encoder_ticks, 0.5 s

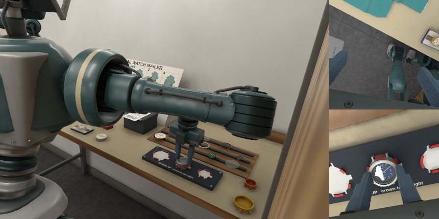R joints 73 96 -92 132 79 -75 52, 279 -379 42, 0 0 -100, -26 -97 0, 36. L joints -20 120 30 125 -63 80 -134, 341 293 224, 0 0 -100, 0 -100 0, 110. Torso joints 373. Base. Camera -388 -502 486, 89 27 -37, 32 -95 7
2874,3138,1007,3546,2943,1195,2645,36,1826,3415,2385,3473,1335,2953,518,110,373,0,0,2048

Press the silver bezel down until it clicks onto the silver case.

2876,3140,1014,3548,2951,1187,2642,53,1826,3415,2385,3473,1336,2954,518,110,373,0,0,2048
